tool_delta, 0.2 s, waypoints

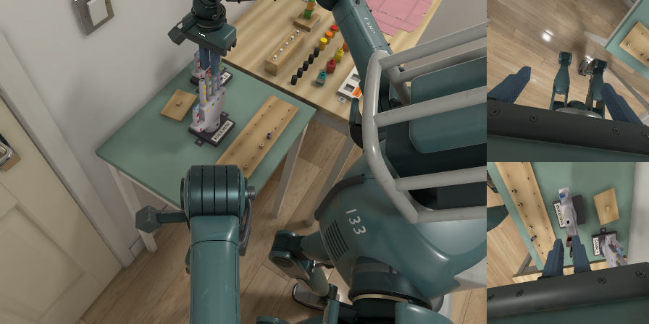R -44 623 663, 0 100 1, -84 0 54, 15. L -11 567 189, 0 100 0, 25 0 97, 110. Base. Camera 877, 5 84 54, 100 -5 0

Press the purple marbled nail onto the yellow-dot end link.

R500498479 L500500500 B500500500
